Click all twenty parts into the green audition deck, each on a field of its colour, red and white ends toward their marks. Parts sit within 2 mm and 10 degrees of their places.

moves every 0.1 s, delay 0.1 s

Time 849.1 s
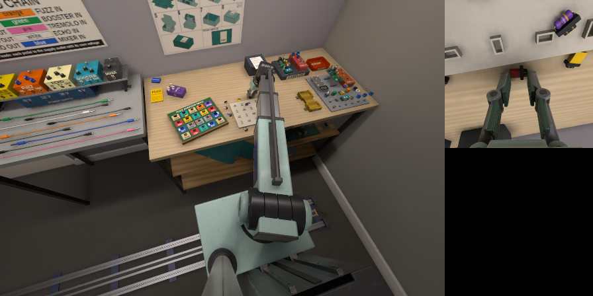C561 R545694458484596523403488481024e551637420

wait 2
R500496500
R500492501
R500491506
R499492510
R498499510
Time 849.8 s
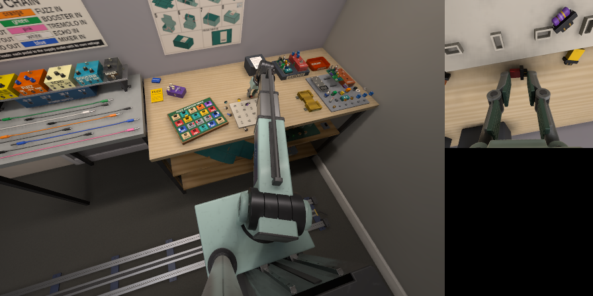C561 R545692459484596523403488481024e551635422

R499504506
R499508502
R500508501
R500506500
R500503500500500500510
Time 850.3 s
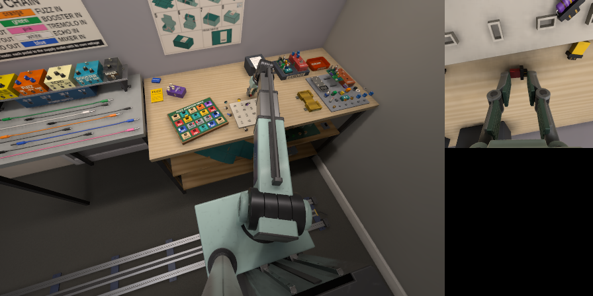C561 R545693461484596523403488481024e551637423

R500501500500500500508
hold
hold
hold
hold
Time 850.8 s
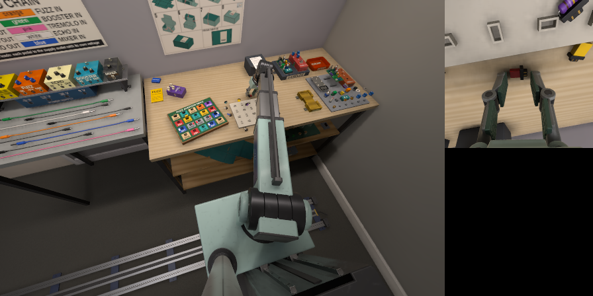C561 R545694461484596523403488481034e551637423

hold
hold
hold
R501496500
R501492500499500500500
R501489500497503502500
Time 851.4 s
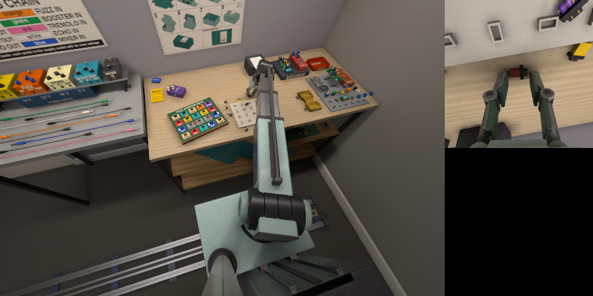C561 R545693461484596522403488481032e551636423

R501490501494506503500
R501492501491510505500
R501495501487513507500
R501497501485515508500
R501498501484516509488
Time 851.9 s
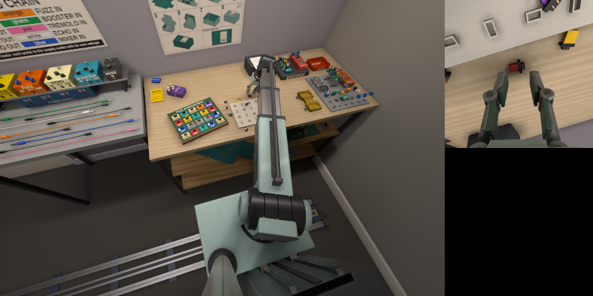C561 R545690461479597512402479497032e554633430

R501498501484517509500
R501498500484517509500
R501498500484517509500
R501498500485516509500
R501499500485516508500
